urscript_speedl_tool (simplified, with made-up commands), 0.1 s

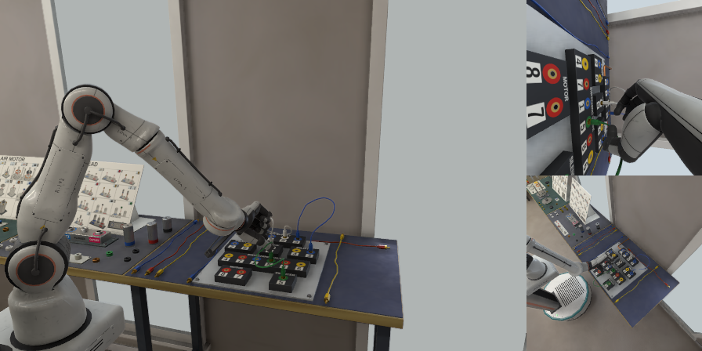R 11 531 1147, 69 66 28, -27 -13 95, 14, tips 24 41 154, 24 91 157, 9 63 101, -14 57 93, -31 56 81. Base. Camera 1477, -1 26 97, 100 2 0

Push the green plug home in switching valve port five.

speedl(in_tool([-0.114, 0.032, -0.146, -0.16, 0.29, -0.35]), a=5)
rq_move(229)
set_thumb([0.004, 0.007, 0.010])
set_index([0.003, -0.009, 0.004])
set_middle([0.000, 0.000, 0.000])
set_ring([0.000, 0.000, 0.000])
set_little([0.000, 0.000, 0.000])
set_base([0.000, 0.000, 0.00])
